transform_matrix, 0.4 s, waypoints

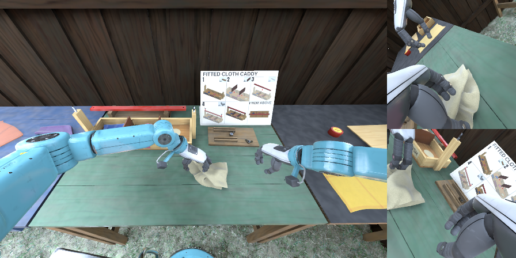R 443 -210 912, 0 0 -100, 88 48 0, 25, tips 15 27 124, 21 67 125, 4 66 125. L 428 40 859, 0 0 -100, -14 99 0, 52, tips 15 -13 125, 21 -80 125, 4 -81 125. Base. Head 8 45. Camera 145 11 1375, 70 10 -71, 14 -99 0
right matrix: -0.475 0.880 0.001 0.443 0.880 0.475 0.003 -0.210 0.002 0.003 -1.000 0.912; gripper: 0.025; thumb: 0.015 0.027 0.124; index: 0.021 0.067 0.125; middle: 0.004 0.066 0.125
left matrix: -0.990 -0.140 -0.003 0.428 -0.140 0.990 0.003 0.040 0.003 0.003 -1.000 0.859; gripper: 0.052; thumb: 0.015 -0.013 0.125; index: 0.021 -0.080 0.125; middle: 0.004 -0.081 0.125
base: 0.000 0.000 0.000
head: 0.137 0.789

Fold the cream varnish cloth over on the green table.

left matrix: -0.998 0.068 -0.005 0.450 0.068 0.998 0.003 0.007 0.005 0.002 -1.000 0.859; gripper: 0.053; index: 0.021 -0.081 0.125
head: 0.135 0.789
